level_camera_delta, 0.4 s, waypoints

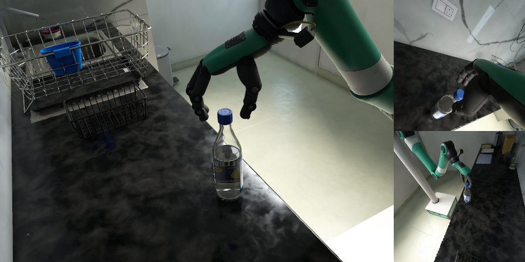R 20 358 560, -8 100 1, -99 -8 12, 63, tips 18 17 153, 34 99 154, 9 101 155. Camera 602, -6 58 81, 99 10 0

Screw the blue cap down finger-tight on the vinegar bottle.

R509442501500489505507t503496500i499503500m500503500
